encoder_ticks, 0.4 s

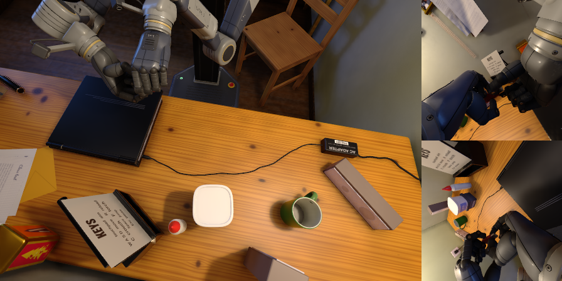R joints 38 59 -48 87 84 -79 118, 566 -64 223, 12 99 -2, 37 -6 -93, 0, tips 17 34 107, 19 53 109, 6 45 62, -10 43 56, -22 42 51. L joints -31 53 -10 90 -25 -92 24, 573 -54 217, 37 2 -93, -93 6 -37, 7, tips 18 -30 106, 18 -61 108, 7 -44 74, -10 -40 66, -22 -39 60. Torso joints 446. Base. Camera 854 127 631, -39 -2 -92, -14 99 3
2479,2724,1503,3042,3005,1148,3388,0,17,34,107,19,53,109,6,45,62,-10,43,56,-22,42,51,1690,2653,1935,3068,1760,999,2321,7,18,-30,106,18,-61,108,7,-44,74,-10,-40,66,-22,-39,60,446,0,0,2048

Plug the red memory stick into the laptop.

2488,2722,1507,3041,3010,1139,3379,5,17,30,107,19,58,110,6,45,62,-10,43,56,-21,41,52,1690,2652,1936,3067,1760,998,2320,0,20,-51,96,22,-41,95,7,-44,69,-10,-40,61,-20,-39,56,446,0,0,2048
